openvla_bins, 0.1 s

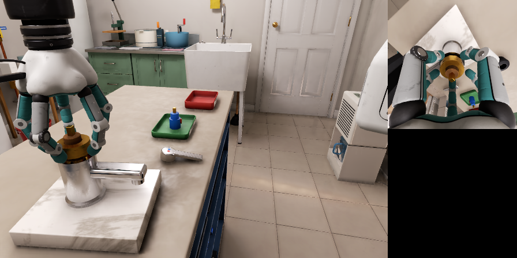R -197 21 409, 1 90 43, 10 -43 90, 61, tips 0 -39 146, 36 -12 146, 23 31 147, -23 31 146, -37 -12 147. Base. Camera 333, -1 -90 -43

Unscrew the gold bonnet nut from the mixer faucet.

128 128 128 128 151 139 99 128 128 128 128 128 128 128 128 128 128 128 128 128 128 128 128 128 128
